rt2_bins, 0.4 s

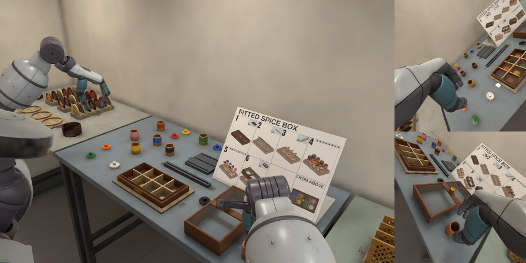R 707 -121 884, 0 1 -100, 67 75 1, 51, tips 21 22 153, 34 94 154, 9 94 154. L 495 619 1067, 0 0 -100, -100 0 0, 36, tips 21 -30 153, 30 -86 155, 6 -86 154. Base. Camera 238 -608 1511, 47 77 -43, 86 -51 1

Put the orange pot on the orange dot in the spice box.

0 128 127 124 128 128 127 145 128 128 128 128 128 128 128 128 128 128 128 128 128 128 128 179 128 128 128 128 128 128 128 128 128 128 128 128
